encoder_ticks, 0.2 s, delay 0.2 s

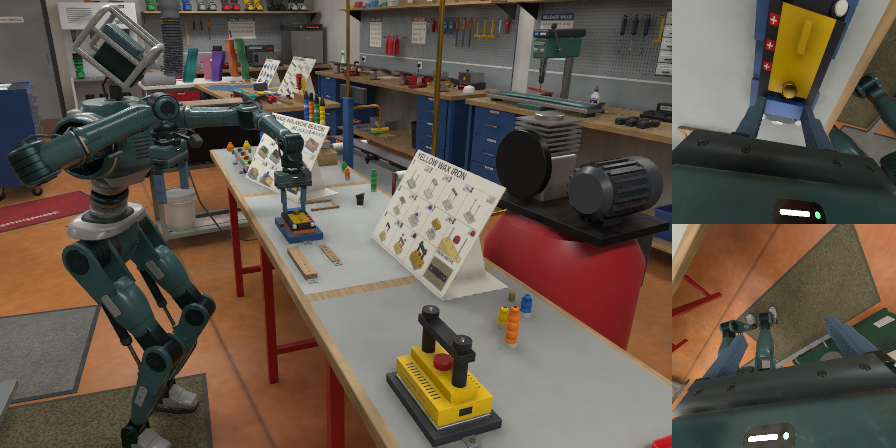R joints 109 75 -86 118 -74 108 -134, 358 -333 232, 0 0 -100, 0 -100 0, 110. L joints 93 12 -102 64 -82 81 -10, 559 57 66, 0 0 -100, -87 -49 0, 49. Torso joints 394. Base. Camera 984 -1500 622, -17 92 -36, 98 18 -1
3291,2898,1075,3386,1204,3273,520,110,3105,2184,884,2774,1113,2971,1937,49,394,0,0,2048

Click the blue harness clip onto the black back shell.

3291,2898,1074,3386,1203,3273,519,110,3103,2183,883,2773,1112,2970,1937,64,394,0,0,2048
